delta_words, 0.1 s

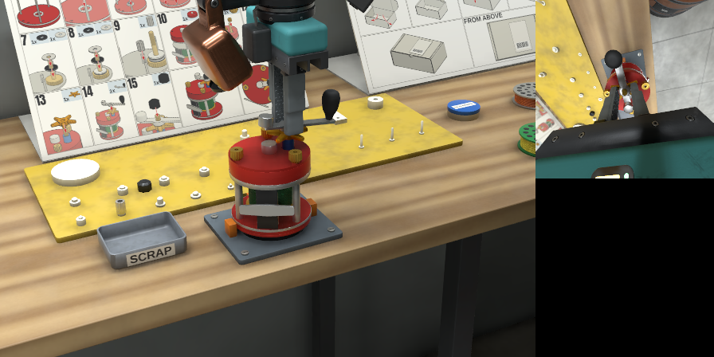R 10 377 890, 0 100 0, 41 0 -91, 22. Base. Camera 515, -1 45 89, 100 3 0

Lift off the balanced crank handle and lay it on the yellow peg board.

R right 0 tipaway 0 close 10 B500500500
